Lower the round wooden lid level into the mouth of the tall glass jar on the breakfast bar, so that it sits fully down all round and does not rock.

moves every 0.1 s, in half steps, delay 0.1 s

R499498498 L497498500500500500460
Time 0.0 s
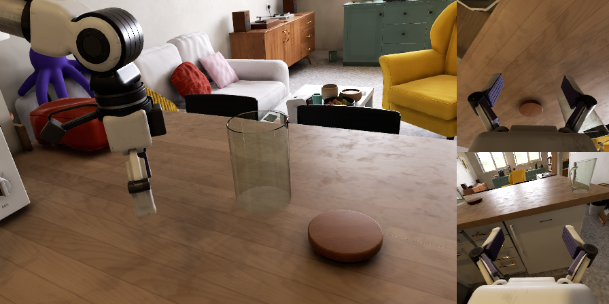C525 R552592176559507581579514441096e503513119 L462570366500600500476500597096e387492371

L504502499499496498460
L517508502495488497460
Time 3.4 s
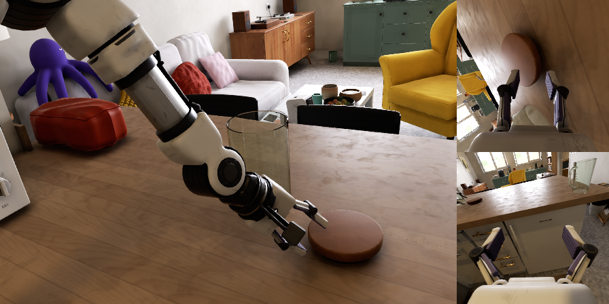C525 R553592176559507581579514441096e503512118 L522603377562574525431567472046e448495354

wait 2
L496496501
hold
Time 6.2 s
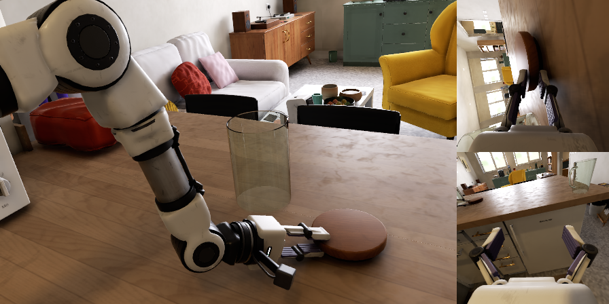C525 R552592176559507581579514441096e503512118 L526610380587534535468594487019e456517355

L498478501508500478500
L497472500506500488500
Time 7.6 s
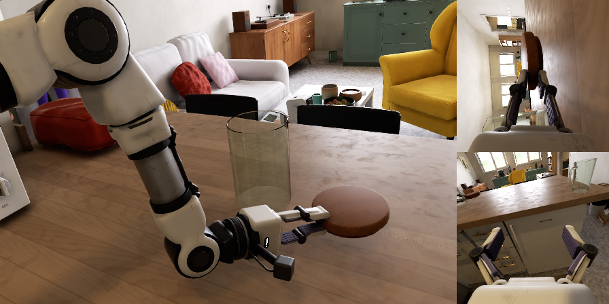C525 R553592176559507581579514441096e503512118 L526597380590518541484598492018e455511355

L501388492498482501500
L499388493498480501500
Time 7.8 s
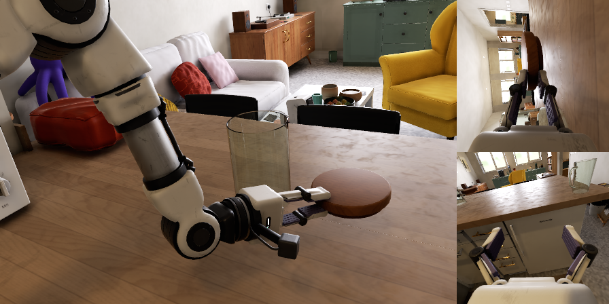C525 R553592176559507581579514441096e503512118 L527587379587520545483598490018e451502355

L496386495497474503500
L490392500497470503500
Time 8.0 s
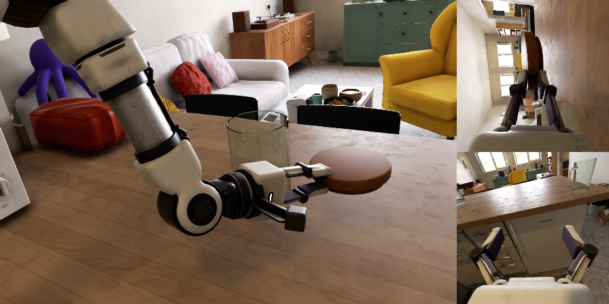C525 R552592176559507581579514441096e503512118 L527575378584521551483598488018e448492352

L479406512498466504500
L465424526497464505500
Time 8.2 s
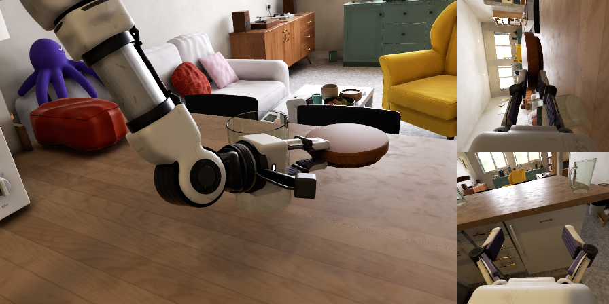C525 R553592176559507581579514441096e503512118 L526564378578523559483597485018e445483348

L446448544495462504500
L430470560495464504500
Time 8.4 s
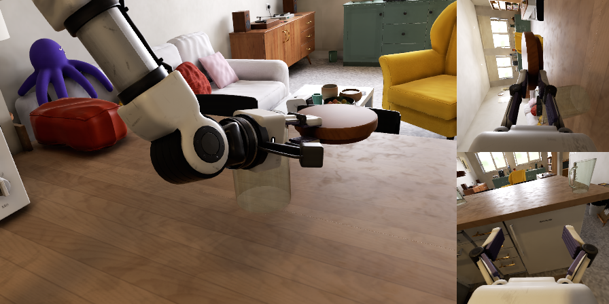C525 R553592176559507581579514441096e503512118 L523556380569525568483597482018e442476345

L419486571497468503500
L415496577497472503500
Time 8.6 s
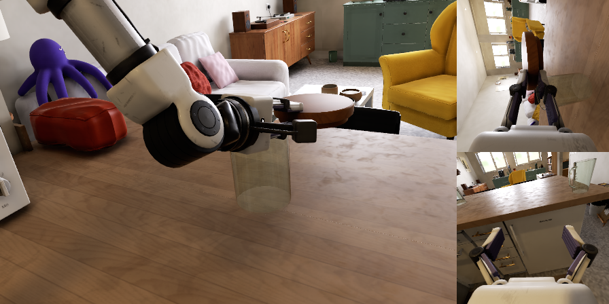C525 R553592176559507581579514441096e503512118 L516553386560527575484596478018e437474347

L423500567500478503500
L437502556500482503500
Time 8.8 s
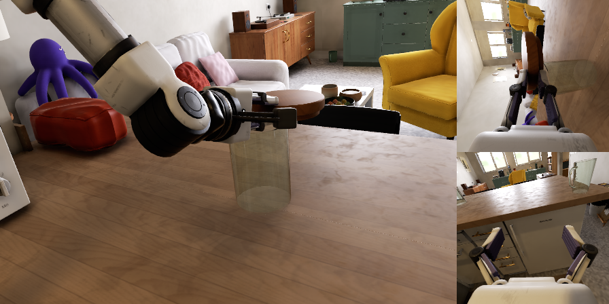C525 R552592176559507581579514441096e503512118 L508552394552529580485596475018e429476354

L455500539501488502500
L467500526500492500500
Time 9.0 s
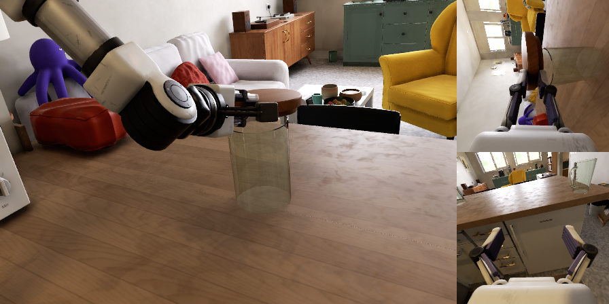C525 R552592176559507581579514441096e503512118 L501553400547530583486595473018e422478359

L482498512
L493498503
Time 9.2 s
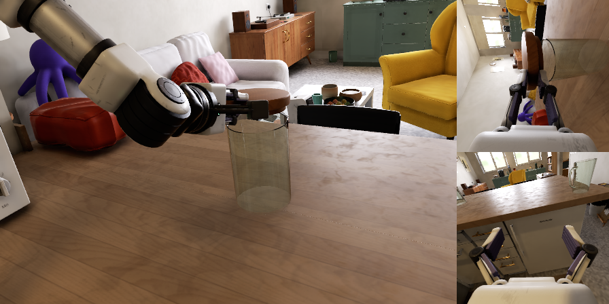C525 R552592176559507581579514441096e503512118 L498553403545531584486595473018e418481362

hold
hold
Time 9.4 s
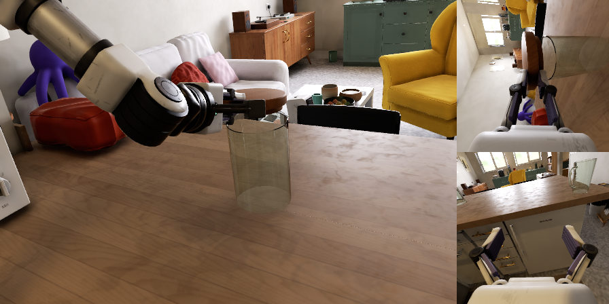C525 R552592176559507581579514441096e503512118 L497553403544531584486595473018e417481363

L492506512498498501500
L488516523495498504500
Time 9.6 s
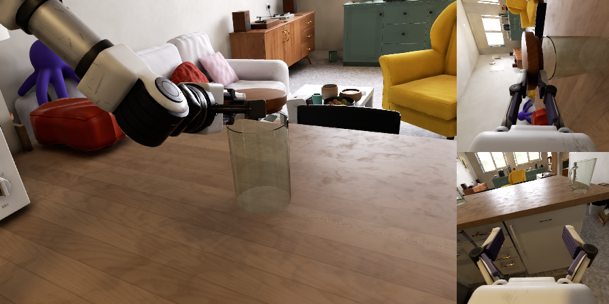C525 R553592176559507581579514441096e503512118 L497553403544531584486595473018e417481363

L495528532
L507532533
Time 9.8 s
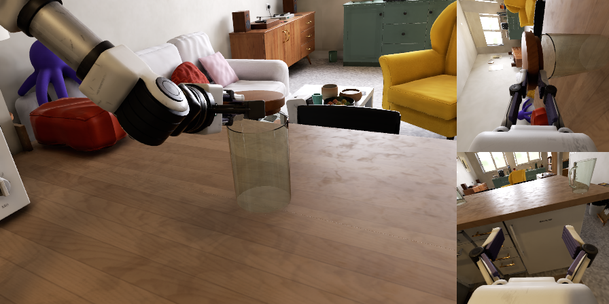C525 R553592176559507581579514441096e503512118 L496555406543533584485595471018e415483364

L511528527
L510522515
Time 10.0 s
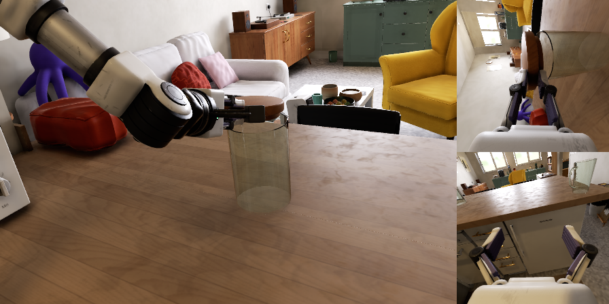C525 R552592176559507581579514441096e503512118 L497558410543533584485594470018e417485365

L505514509
L501508507
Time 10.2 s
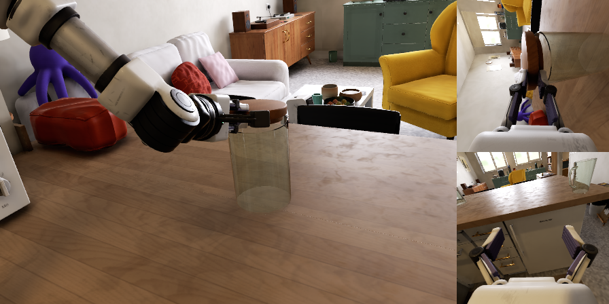C525 R553592176559507581579514441096e503512118 L499561412543533584485594470018e420486365

L499504506
L500502503
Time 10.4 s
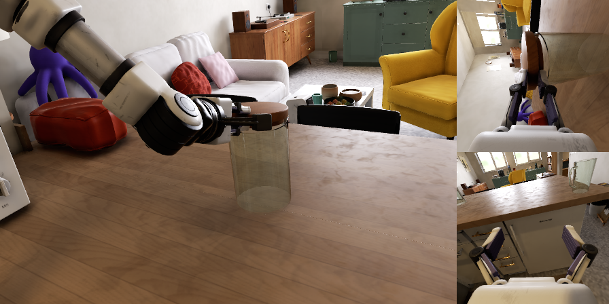C525 R553592176559507581579514441096e503512118 L499562413543533584485594470018e421487365

hold
L497500503498500501510
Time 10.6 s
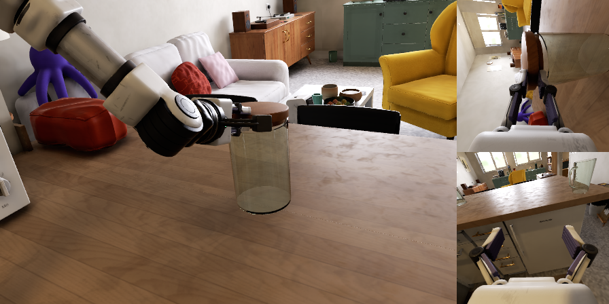C525 R552592176559507581579514441096e503512118 L499563413543533584485594471018e422488365

L497498503500500500508
L497496503498500501510
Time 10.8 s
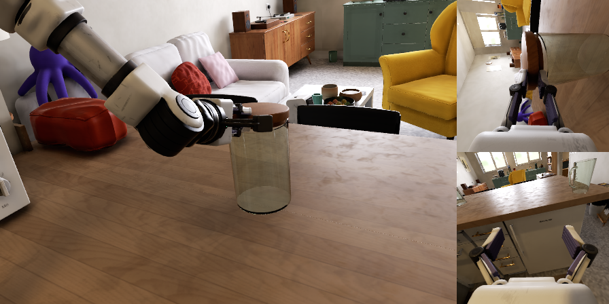C525 R553592176559507581579514441096e503512118 L499563413543533584485594470019e421488365

L500494503489500506500
L500494503480500511500
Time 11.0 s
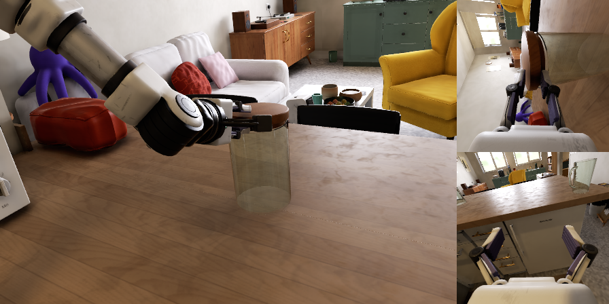C525 R552592176559507581579514441096e503512118 L499563413543534584484594470027e421488365

L500498503474500513500
L500500503473500514504
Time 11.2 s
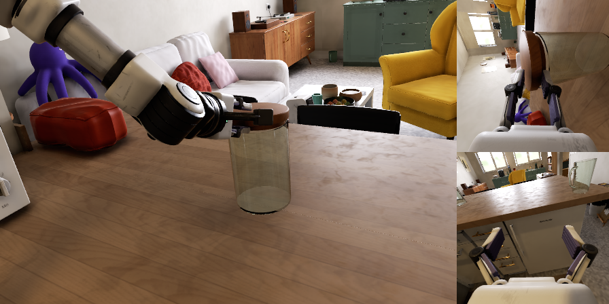C525 R552592176559507581579514441096e503512118 L500563414541541581481591464029e420486365

L498502501473500514500
L497504500476500512500
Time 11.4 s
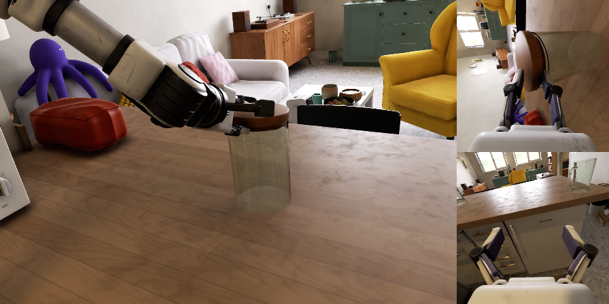C525 R552592176559507581579514441096e503512118 L500563414539551577476586455033e419484364

L497504497484500505500
L495504494
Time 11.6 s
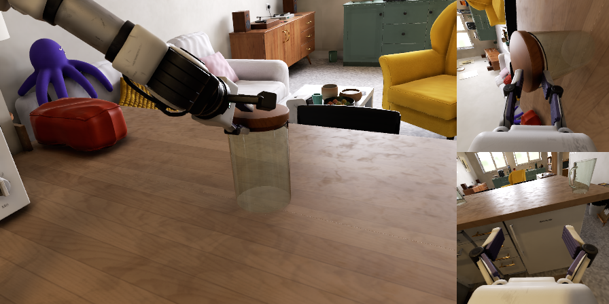C525 R552592176559507581579514441096e503512118 L500563415536559572472581448032e418483363

L494504489
L493504488
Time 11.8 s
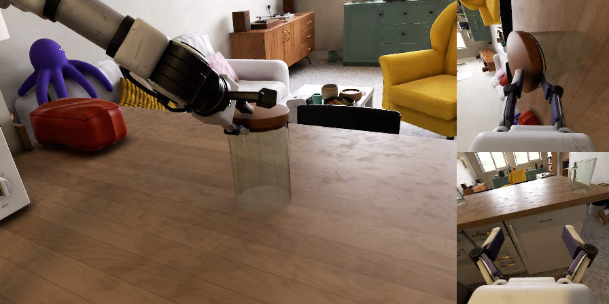C525 R552592176559507581579514441096e503512118 L500564414536561570472579445032e418483363

L491502486
L491500486
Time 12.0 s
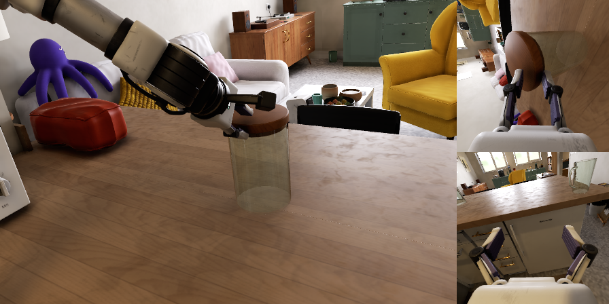C525 R552592176559507581579514441096e503512118 L499565413536561570472579445033e418483363

L492498491
hold
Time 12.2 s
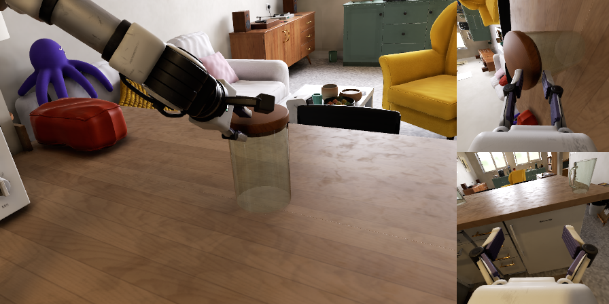C525 R552592176559507581579514441096e503512118 L499565412536561570472579446033e417483364

hold
hold
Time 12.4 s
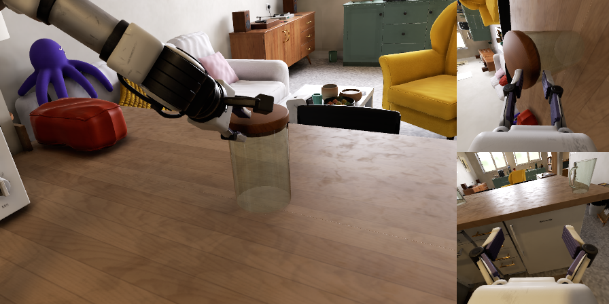C525 R552592176559507581579514441096e503512118 L498565411536561570472579446033e417483364

L489496483498500501500
L480492462498500501540
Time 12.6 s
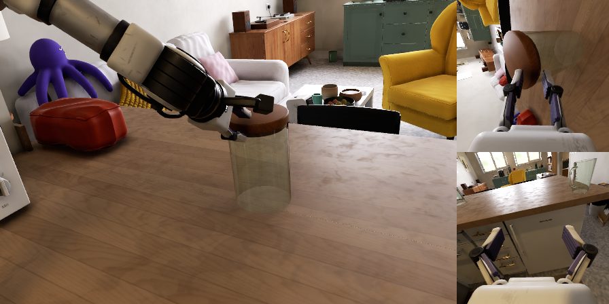C525 R553592176559507581579514441096e503512118 L498565411536561570472579445033e417483364

L468484441498500501540
L459478428498500501540
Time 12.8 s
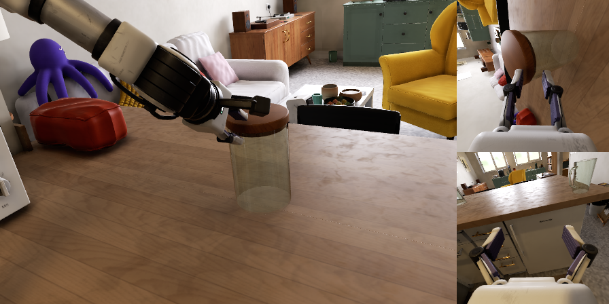C525 R553592176559507581579514441096e503512118 L496564406536562570472579445037e415482364

L456472420497500503540
L459468425497500503528
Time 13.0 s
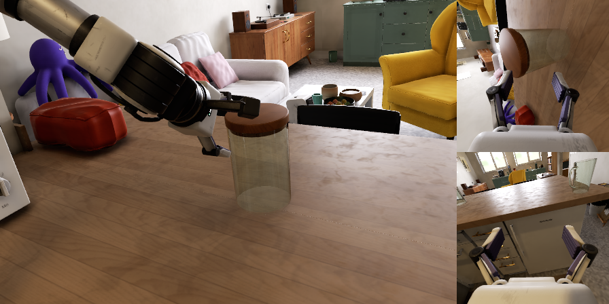C525 R552592176559507581579514441096e503512118 L492562398536563569471578445081e410481364

L468470438497500503500
L476476458497500503500
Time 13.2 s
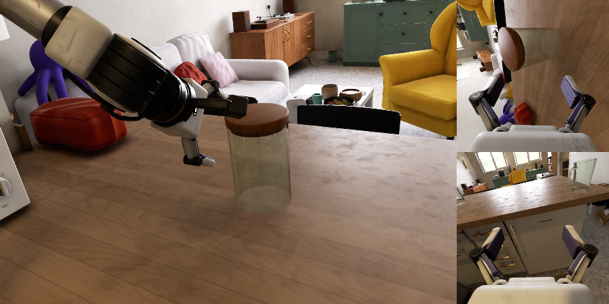C525 R552592176559507581579514441096e503512118 L488558391535563569471577444096e406478363

L487486477
L494494492
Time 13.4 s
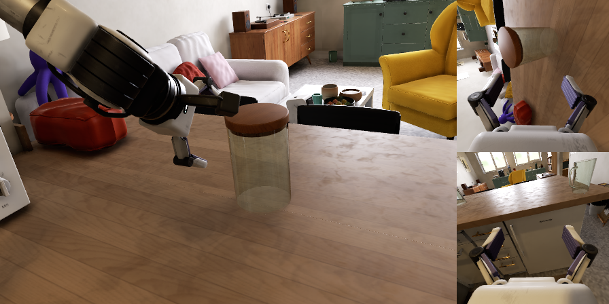C525 R552592176559507581579514441096e503512119 L486556387535564568470576443096e403476362

hold
hold
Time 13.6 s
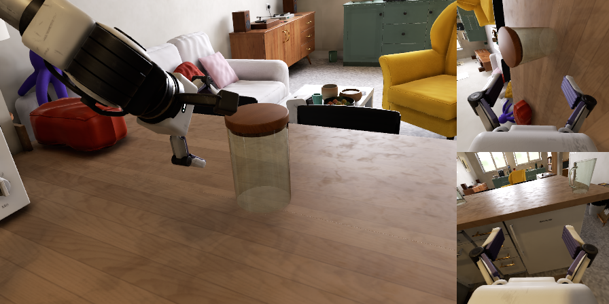C525 R553592176559507581579514441096e503512119 L486556387535565568470576443096e403476362

hold
hold
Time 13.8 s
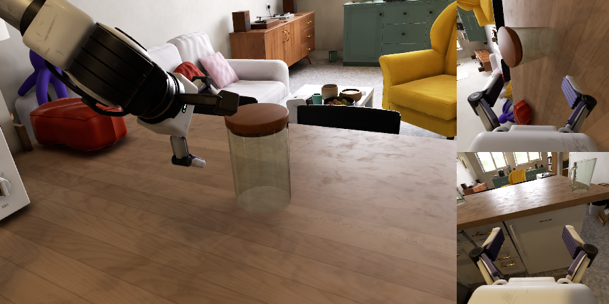C525 R553592176559507581579514441096e503512119 L486556387535565568470576443096e403476362

hold
hold
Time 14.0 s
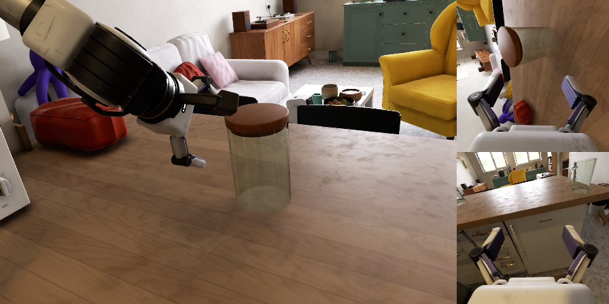C525 R552592176559507581579514441096e503512119 L486556387535565568470576443096e403476362

hold
hold
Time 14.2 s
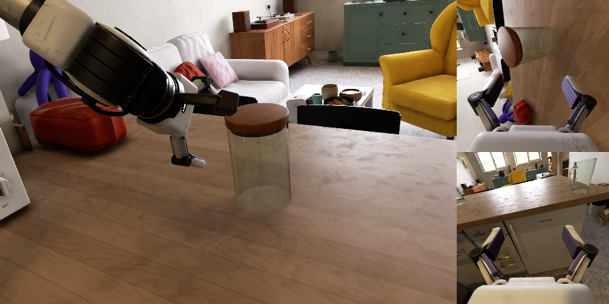C525 R552592176559507581579514441096e503512119 L486556387535565568470576443096e403476362

hold
hold
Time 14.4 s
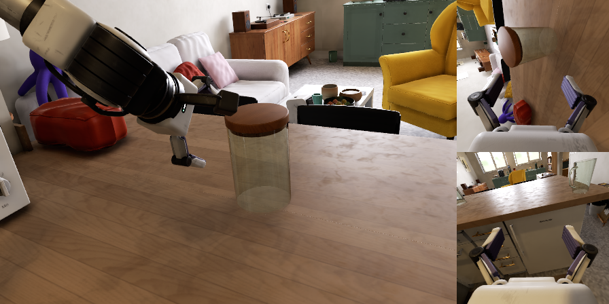C525 R552592176559507581579514441096e503512119 L486556387535565568470576443096e403476362

done
